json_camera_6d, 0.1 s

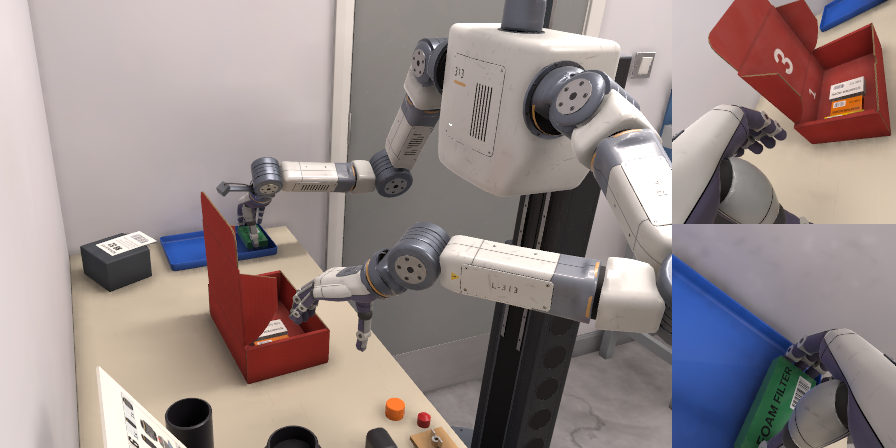R -229 25 1576, -4 91 42, -42 -39 82, 91, tips 15 -12 123, 21 94 125, 4 95 125, -13 96 122, -28 88 109. L -2 160 932, -18 85 49, 81 41 -41, 86, tips 15 4 125, 21 -97 125, 4 -97 125, -12 -98 122, -28 -98 106. Base. Camera 710, 4 -91 -41
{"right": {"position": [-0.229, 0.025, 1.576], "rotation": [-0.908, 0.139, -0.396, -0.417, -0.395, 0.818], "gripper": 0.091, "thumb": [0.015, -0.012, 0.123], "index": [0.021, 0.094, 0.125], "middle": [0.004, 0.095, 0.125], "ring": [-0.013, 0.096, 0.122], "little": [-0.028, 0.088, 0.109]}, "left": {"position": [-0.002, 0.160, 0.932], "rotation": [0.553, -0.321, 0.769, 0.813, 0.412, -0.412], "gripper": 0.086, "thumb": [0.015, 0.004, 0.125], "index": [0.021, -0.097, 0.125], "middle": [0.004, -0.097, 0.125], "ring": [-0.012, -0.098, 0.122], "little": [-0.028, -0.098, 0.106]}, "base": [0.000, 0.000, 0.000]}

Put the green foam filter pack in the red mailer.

{"right": {"position": [-0.229, 0.003, 1.566], "rotation": [-0.908, 0.141, -0.395, -0.415, -0.444, 0.794], "gripper": 0.076, "thumb": [0.015, 0.005, 0.127], "index": [0.021, 0.084, 0.125], "middle": [0.004, 0.090, 0.125], "ring": [-0.013, 0.095, 0.122], "little": [-0.028, 0.088, 0.109]}, "left": {"position": [-0.002, 0.160, 0.932], "rotation": [0.553, -0.321, 0.769, 0.812, 0.412, -0.412], "gripper": 0.086, "thumb": [0.015, 0.004, 0.125], "index": [0.021, -0.097, 0.125], "middle": [0.004, -0.097, 0.125], "ring": [-0.012, -0.097, 0.121], "little": [-0.028, -0.099, 0.106]}, "base": [0.000, 0.000, 0.000]}
